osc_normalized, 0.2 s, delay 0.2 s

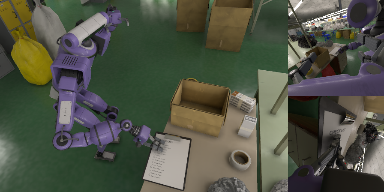R 608 -377 15, 83 -12 -55, 54 -8 84, 0. L 272 211 490, 41 -91 -7, -91 -41 3, 128. Camera 673 -983 1017, -16 70 -69, 99 15 -7

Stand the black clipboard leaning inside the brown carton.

[-0.034, 0.010, 0.113, -0.006, -0.029, 0.002, 0.80, 0.000, 0.000, 0.000, 0.000, 0.000, 0.000, -1.00]
